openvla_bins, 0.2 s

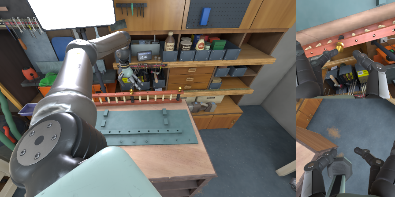R 493 303 388, 33 48 81, 66 50 -56, 40, tips 0 -30 145, 23 102 129, 0 28 147, -23 103 129. L -142 -89 878, 0 74 68, -95 -20 23, 34, tips 0 26 145, 23 -101 131, 0 -25 147, -23 -102 129. Base. Head 48 42. Camera 705, 0 -74 -67

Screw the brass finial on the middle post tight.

129 128 128 128 128 128 82 128 128 128 128 128 128 128 128 128 128 128 128 133 130 131 127 70 75 68 128 128 128 128 128 128 128 128 128 128 128 128 128 128 128 128 128
